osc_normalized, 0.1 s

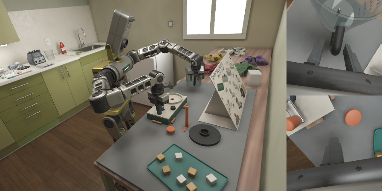R 407 -275 1075, 0 0 -100, 86 -50 0, 0. L 562 232 1059, -6 50 -87, 99 12 0, 42. Base. Camera 620 -995 1589, -34 82 -47, 94 32 -12

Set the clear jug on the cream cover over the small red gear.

[0.000, 0.000, 0.000, 0.000, 0.000, 0.000, 1.00, -0.001, 0.004, -0.006, 0.000, 0.000, 0.000, 0.24, 0.000, 0.000, 0.000]
